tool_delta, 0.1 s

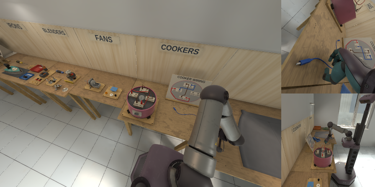R 493 783 254, 22 92 32, -81 -1 59, 13, tips 17 27 107, 17 67 108, 6 44 73, -10 40 65, -22 39 58. Base. Camera 795, 0 78 62, 100 0 0

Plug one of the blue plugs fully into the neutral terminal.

R488534487491493488501t500500500i500500500m500500501r500500501l500500501 B500500500
